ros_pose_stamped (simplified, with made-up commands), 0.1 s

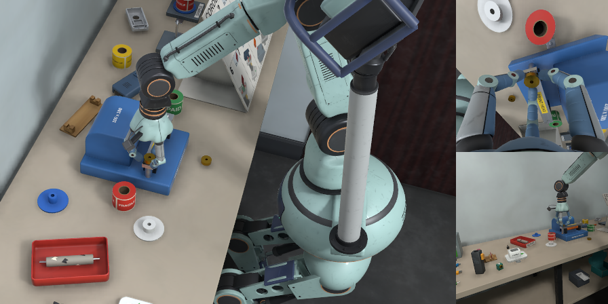R 377 151 108, 0 0 -100, 63 -78 0, 30, tips 0 -23 146, 20 10 146, -20 13 146. Camera 182 1252 1354, 1 -68 -73, -98 -16 13
pose: {position: {x: 0.3775, y: 0.1515, z: 0.1076}, orientation: {x: -0.943, y: -0.333, z: 0.001, w: 0.002}}
gripper: {position: 0.0299}
thumb: {thumb_x: 0.0000, thumb_y: -0.0229, thumb_z: 0.1460}
index: {index_x: 0.0197, index_y: 0.0102, index_z: 0.1458}
middle: {middle_x: -0.0197, middle_y: 0.0132, middle_z: 0.1462}

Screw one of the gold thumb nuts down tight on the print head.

pose: {position: {x: 0.3777, y: 0.1516, z: 0.1076}, orientation: {x: -0.839, y: -0.544, z: 0.002, w: 0.001}}
gripper: {position: 0.0324}
thumb: {thumb_x: 0.0000, thumb_y: -0.0239, thumb_z: 0.1463}
index: {index_x: 0.0217, index_y: 0.0122, index_z: 0.1458}
middle: {middle_x: -0.0207, middle_y: 0.0122, middle_z: 0.1462}
